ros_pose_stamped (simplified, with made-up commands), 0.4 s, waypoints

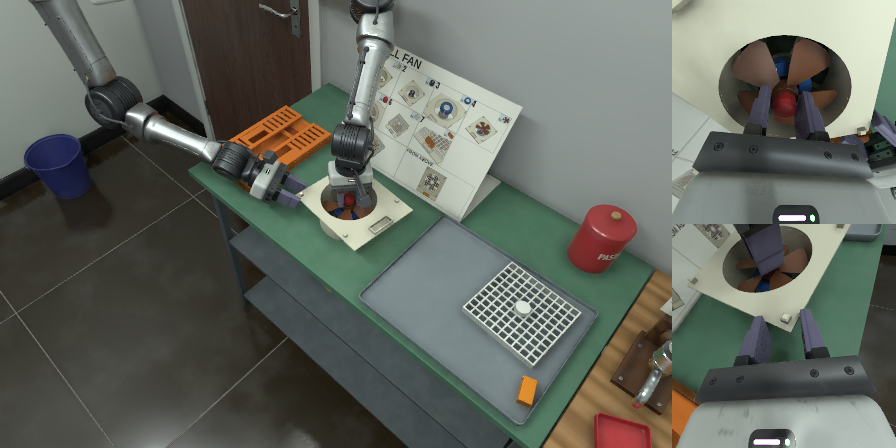R 504 162 73, 60 71 -37, 77 -64 0, 38. L 571 270 81, 0 0 -100, -29 -96 0, 32. Base. Camera 1290 -77 958, -58 25 -77, 40 92 0
right_pose: {position: {x: 0.5044, y: 0.1616, z: 0.0728}, orientation: {x: -0.751, y: -0.351, z: -0.507, w: 0.236}}
right_gripper: {position: 0.0382}
left_pose: {position: {x: 0.5706, y: 0.2703, z: 0.0807}, orientation: {x: -0.989, y: 0.146, z: 0.000, w: 0.000}}
left_gripper: {position: 0.0317}
base: {forward: 0.0000, left: 0.0000, turn_left: 0.000}

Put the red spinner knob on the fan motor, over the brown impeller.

right_pose: {position: {x: 0.5044, y: 0.1615, z: 0.0729}, orientation: {x: -0.751, y: -0.351, z: -0.507, w: 0.236}}
left_pose: {position: {x: 0.5705, y: 0.2697, z: 0.0810}, orientation: {x: -0.990, y: -0.138, z: 0.000, w: 0.000}}
left_gripper: {position: 0.0395}
base: {forward: 0.0001, left: 0.0000, turn_left: 0.000}
